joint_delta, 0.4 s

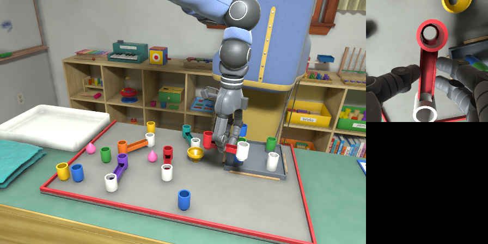R joints 109 14 -111 106 -69 13 6, 690 57 147, 0 0 -100, -100 10 0, 18, tips 0 -20 176, 15 21 177, -15 20 178. Torso joints 631. Base. Camera 1354 229 548, -81 -38 -44, -44 90 3

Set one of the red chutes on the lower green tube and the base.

R522469499543522509268485t500525489i500481492m500480492 B500500500
